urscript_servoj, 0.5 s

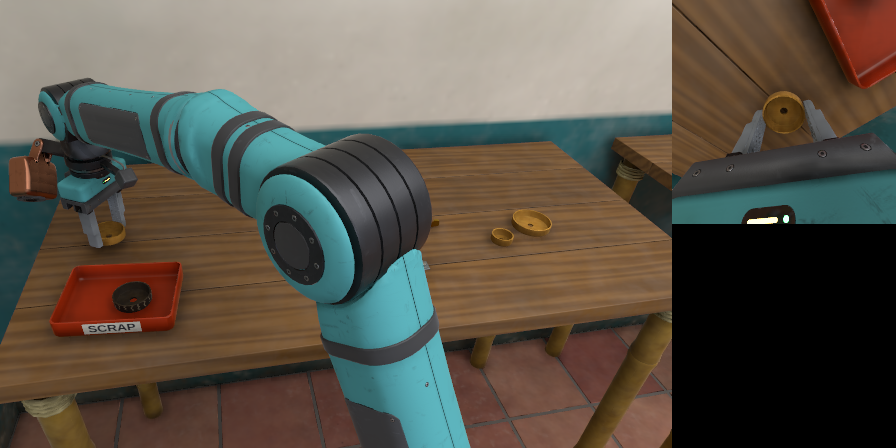R joints -36 21 82 0 77 -26, 711 474 874, 0 0 -100, -88 47 0, 53. Camera -75 237 1416, 80 -18 -57, -18 -98 5
servoj([-0.6294, 0.3674, 1.4244, 0.0008, 1.3481, -0.4550])
rq_move(131)

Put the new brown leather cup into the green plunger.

servoj([-0.5684, 0.2650, 1.3786, 0.0009, 1.4966, -0.5157])
rq_move(141)
